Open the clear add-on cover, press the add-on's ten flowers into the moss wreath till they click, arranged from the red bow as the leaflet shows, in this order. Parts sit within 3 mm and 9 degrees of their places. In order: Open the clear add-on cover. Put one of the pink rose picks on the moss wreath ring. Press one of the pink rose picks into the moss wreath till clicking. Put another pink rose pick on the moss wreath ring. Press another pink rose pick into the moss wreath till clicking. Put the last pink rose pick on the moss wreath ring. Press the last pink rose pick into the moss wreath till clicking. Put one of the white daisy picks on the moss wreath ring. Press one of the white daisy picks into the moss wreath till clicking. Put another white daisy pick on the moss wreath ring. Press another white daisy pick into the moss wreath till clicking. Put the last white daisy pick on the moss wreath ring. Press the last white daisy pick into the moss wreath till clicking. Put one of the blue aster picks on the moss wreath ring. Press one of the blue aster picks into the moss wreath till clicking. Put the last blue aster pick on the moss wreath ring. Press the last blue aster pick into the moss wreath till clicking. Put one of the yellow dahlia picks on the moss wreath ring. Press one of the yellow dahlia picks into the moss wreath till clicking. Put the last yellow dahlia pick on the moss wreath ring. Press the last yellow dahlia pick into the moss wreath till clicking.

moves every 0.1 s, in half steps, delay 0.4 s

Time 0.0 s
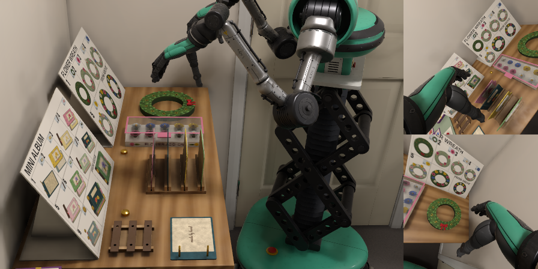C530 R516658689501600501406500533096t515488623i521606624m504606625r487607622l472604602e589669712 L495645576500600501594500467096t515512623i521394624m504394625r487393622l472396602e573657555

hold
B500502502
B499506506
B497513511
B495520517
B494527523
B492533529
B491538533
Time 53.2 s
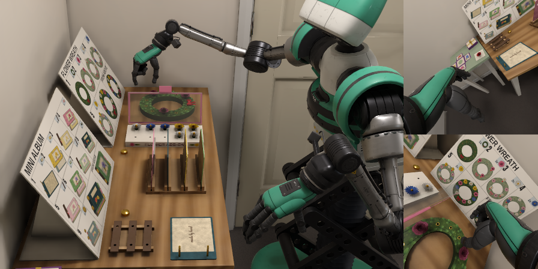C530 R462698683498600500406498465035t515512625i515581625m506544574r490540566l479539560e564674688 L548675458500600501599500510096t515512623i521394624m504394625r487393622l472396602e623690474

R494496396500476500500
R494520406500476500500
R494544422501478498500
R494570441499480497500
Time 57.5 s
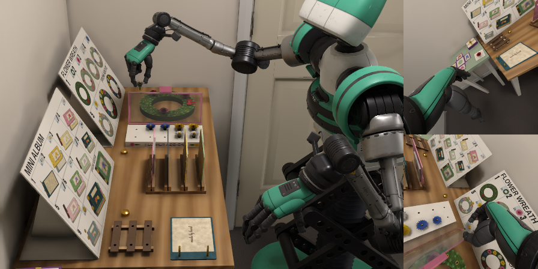C530 R461685656500600500424500435015t515525624i516566625m507544564r490541557l478541552e552671679 L548675458500600501599500510096t515512623i521394624m504394625r487393622l472396602e623690474

R503590549
R503574534
R500550520
hold
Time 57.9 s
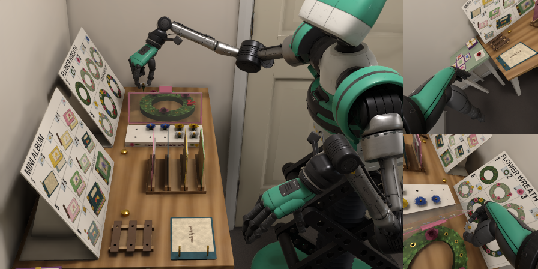C530 R462698674500600500424500435016t515525624i516566625m507545563r490542556l478542551e557672683 L548675458500600501599500510096t515512623i521394624m504394625r487393622l472396602e623690474

hold
hold
R502500501
hold
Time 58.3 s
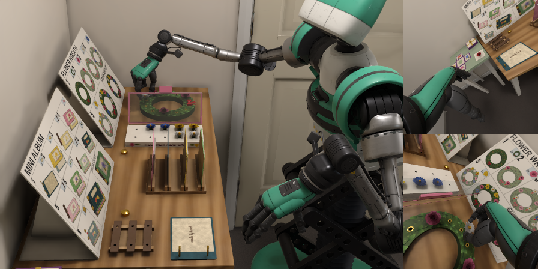C530 R462711680500600500424500435016t515525624i516566625m507545563r490542556l478542551e559675683 L548675458500600501599500510096t515512623i521394624m504394625r487393622l472396602e623690474

R500500500
hold
hold
hold
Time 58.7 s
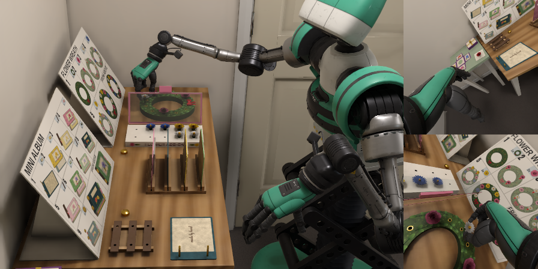C530 R463712680500600500424500435016t515525624i516566625m507545563r490542556l478542551e559675683 L548675458500600501599500510096t515512623i521394624m504394625r487393622l472396602e623690474

R503500499
R503502497
R503504497t502511497
R504504495
R506506496
R503506499
R502508501
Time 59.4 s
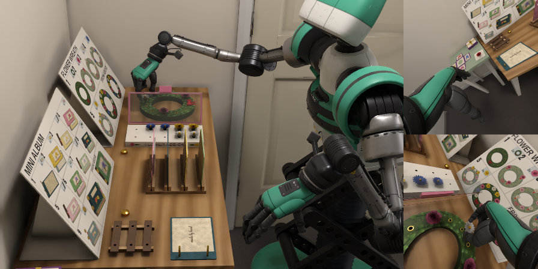C530 R463712680500600500424500435016t515525624i516566625m507545563r490542556l478542551e560676683 L548675458500600501599500510096t515512623i521394624m504394625r487393622l472396602e623690474

R500506500
R501508498
R500506500
R500510500
